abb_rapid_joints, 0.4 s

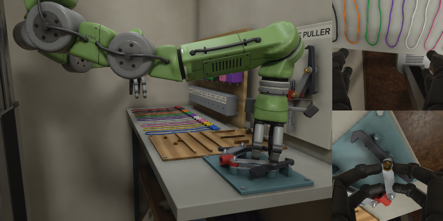R joints 22 10 48 42 133 132 -124, 528 -378 44, -6 4 -100, -59 -80 0, 14, tips 18 -15 130, 18 15 131, -18 15 131, -18 -15 131. L joints 27 -34 83 66 65 -154 128, 393 355 119, 0 0 -100, 0 -100 0, 126, tips 18 74 147, 18 -74 147, -18 -74 147, -18 74 147. Torso joints 780. Base. Camera 153 -828 259, 30 94 -18, 95 -31 -1
T_ROB_R: MoveAbsJ [22.4,10.5,48.0,42.1,132.7,131.9,-124.1], vmax, fine, tool0;
T_ROB_R: g_MoveTo 13.9;
T_ROB_R: Set_thumb [18.5,-15.0,130.4];
T_ROB_R: Set_index [18.4,14.9,130.6];
T_ROB_R: Set_middle [-18.4,15.1,130.5];
T_ROB_R: Set_ring [-18.4,-14.8,130.6];
T_ROB_L: MoveAbsJ [26.8,-33.7,82.5,66.2,64.9,-153.7,128.1], vmax, fine, tool0;
T_ROB_L: g_MoveTo 126.1;
T_ROB_L: Set_thumb [18.4,74.0,146.6];
T_ROB_L: Set_index [18.4,-74.1,146.5];
T_ROB_L: Set_middle [-18.4,-74.1,146.5];
T_ROB_L: Set_ring [-18.4,74.1,146.5];
Set_torso [780.3];
Set_base [0.0,0.0,0.0];

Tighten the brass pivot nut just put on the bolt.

T_ROB_R: MoveAbsJ [22.4,10.7,47.3,42.6,132.7,132.2,-120.7], vmax, fine, tool0;
T_ROB_R: g_MoveTo 0.0;
T_ROB_R: Set_thumb [18.5,-7.2,126.3];
T_ROB_R: Set_index [18.4,2.3,124.6];
T_ROB_R: Set_middle [-18.4,2.5,124.6];
T_ROB_R: Set_ring [-18.4,-2.3,124.7];
